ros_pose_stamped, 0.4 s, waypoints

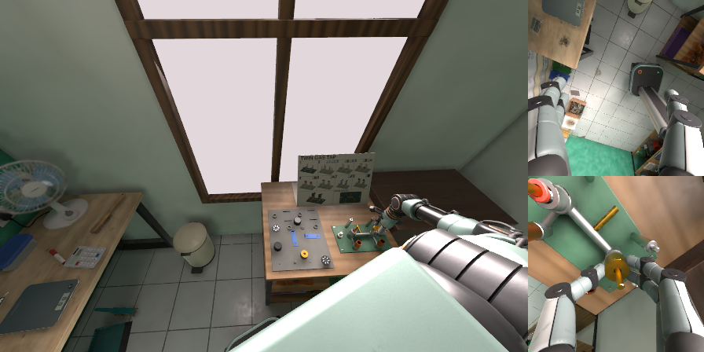R 252 -701 83, 5 -9 -100, 50 -86 10, 25, tips 0 -21 145, 12 20 147, -12 21 146. L 388 452 521, 1 -1 -100, 0 -100 1, 126, tips 0 75 145, 12 -74 147, -12 -74 147. Base. Head -26 46. Camera 124 -35 862, 63 -30 -72, -43 -90 0
right_pose: {position: {x: 0.2521, y: -0.7008, z: 0.0830}, orientation: {x: 0.965, y: 0.257, z: 0.011, w: 0.049}}
right_gripper: {position: 0.0250}
right_thumb: {thumb_x: 0.0000, thumb_y: -0.0215, thumb_z: 0.1454}
right_index: {index_x: 0.0115, index_y: 0.0201, index_z: 0.1466}
right_middle: {middle_x: -0.0115, middle_y: 0.0211, middle_z: 0.1461}
left_pose: {position: {x: 0.3882, y: 0.4521, z: 0.5213}, orientation: {x: 1.000, y: 0.000, z: 0.007, w: 0.004}}
left_gripper: {position: 0.1261}
left_thumb: {thumb_x: 0.0000, thumb_y: 0.0751, thumb_z: 0.1454}
left_index: {index_x: 0.0115, index_y: -0.0741, index_z: 0.1465}
left_middle: {middle_x: -0.0115, middle_y: -0.0741, middle_z: 0.1465}
base: {forward: 0.0000, left: 0.0000, turn_left: 0.000}
head: {pan: -0.449, tilt: 0.801}

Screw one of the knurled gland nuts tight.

right_pose: {position: {x: 0.2547, y: -0.7013, z: 0.0830}, orientation: {x: 0.993, y: -0.106, z: -0.010, w: 0.048}}
right_gripper: {position: 0.0099}
right_thumb: {thumb_x: 0.0000, thumb_y: -0.0086, thumb_z: 0.1410}
right_index: {index_x: 0.0115, index_y: 0.0106, index_z: 0.1432}
right_middle: {middle_x: -0.0115, middle_y: 0.0123, middle_z: 0.1436}
left_pose: {position: {x: 0.3885, y: 0.4521, z: 0.5211}, orientation: {x: 1.000, y: 0.000, z: 0.007, w: 0.004}}
base: {forward: -0.0001, left: -0.0001, turn_left: 0.000}
